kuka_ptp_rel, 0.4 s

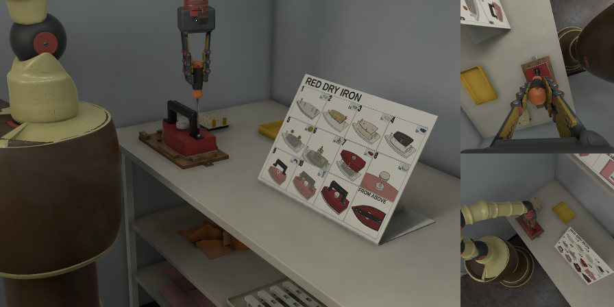R joints 12 -9 32 112 0 44 -77, 438 -87 245, 0 0 -100, -90 43 0, 30. Torso joints 252. Base. Camera -667 -1412 701, 63 68 -37, 74 -68 1

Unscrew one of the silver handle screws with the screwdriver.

PTP_REL {A1 0.43, A2 0.39, A3 0.01, A4 -0.44, A5 0.26, A6 -0.10, A7 49.76}
GRIP(21.5)
